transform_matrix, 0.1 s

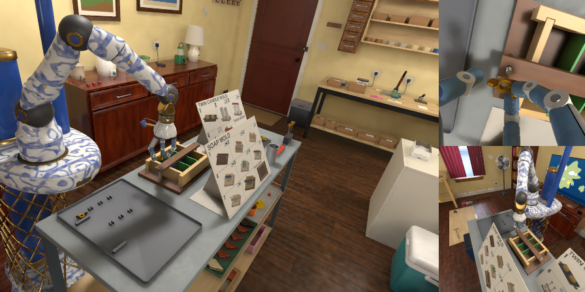R 387 285 986, -3 -2 -100, 19 98 -2, 23, tips 0 -43 147, 7 4 147, -7 3 146. Base. Camera 998 -430 1549, -40 79 -47, 85 51 13
matrix: -0.981 0.192 -0.027 0.387 0.193 0.981 -0.017 0.285 0.023 -0.022 -0.999 0.986; gripper: 0.023; thumb: 0.000 -0.043 0.147; index: 0.007 0.004 0.147; middle: -0.007 0.003 0.146
base: 0.000 0.000 0.000

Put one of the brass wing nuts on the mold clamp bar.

matrix: -0.988 0.149 -0.036 0.383 0.150 0.989 -0.011 0.292 0.034 -0.017 -0.999 0.980; gripper: 0.030; thumb: 0.000 -0.044 0.147; index: -0.012 0.002 0.136; middle: 0.014 0.002 0.134
